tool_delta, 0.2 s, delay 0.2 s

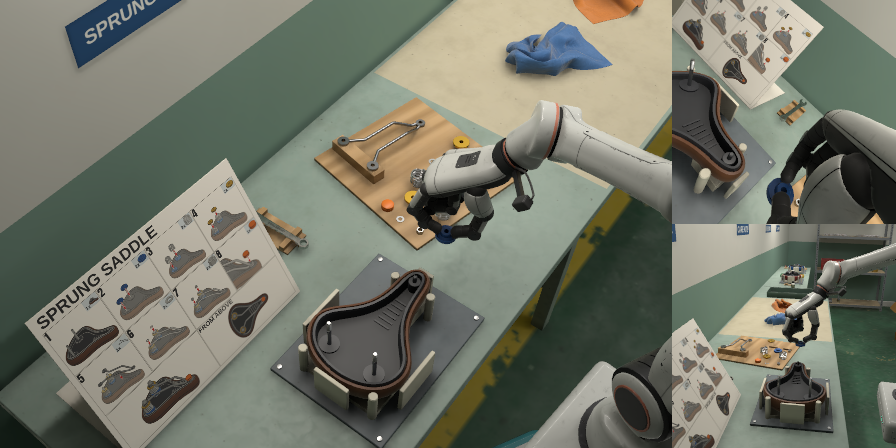R 188 1122 898, -2 100 -7, -94 1 34, 5, tips 25 47 155, 26 84 157, 9 64 89, -14 60 80, -31 60 72. Base. Camera 1256, 0 77 63, 100 1 0

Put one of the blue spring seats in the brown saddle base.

R589513492502502464495t501504498i500496498m500499500r500500500l501500500 B500500500
